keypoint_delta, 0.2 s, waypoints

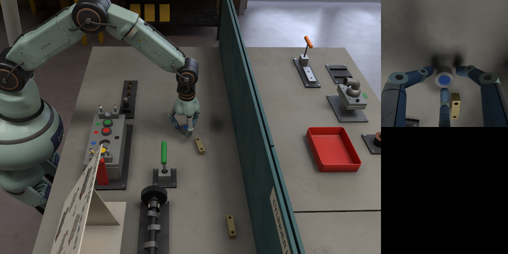R 10 952 1022, 0 100 0, 97 0 -25, 49, tips 0 -32 146, 28 17 146, -28 16 146. Base. Camera 977, 2 68 73, 100 -3 0

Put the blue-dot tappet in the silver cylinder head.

R500500500508500498492499502t500504500i496497500m504498500
